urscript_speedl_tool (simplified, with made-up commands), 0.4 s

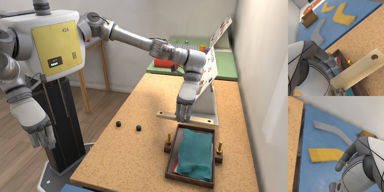R -301 424 460, 2 100 -3, 69 -3 -73, 14, tips 16 30 122, 18 72 124, 7 47 80, -11 43 71. L 140 496 683, -1 100 -2, 35 2 94, 24, tips 15 -30 134, 25 -70 135, 7 -71 135, -11 -71 131. Base. Camera 627, -1 50 87, 100 3 0

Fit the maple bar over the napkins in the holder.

right: speedl(in_tool([0.000, 0.000, 0.000, 0.00, 0.00, 0.00]), a=5)
right: rq_move(222)
right: set_thumb([0.000, 0.000, 0.000])
right: set_index([0.000, 0.000, 0.000])
right: set_middle([0.000, 0.000, 0.000])
right: set_ring([0.000, 0.000, 0.000])
left: speedl(in_tool([-0.024, -0.026, 0.001, 0.00, 0.00, -0.02]), a=5)
left: rq_move(231)
left: set_thumb([0.000, 0.000, 0.000])
left: set_index([0.000, 0.000, 0.000])
left: set_middle([0.000, 0.000, 0.000])
left: set_ring([0.000, 0.000, 0.000])
set_base([0.000, 0.000, 0.000])
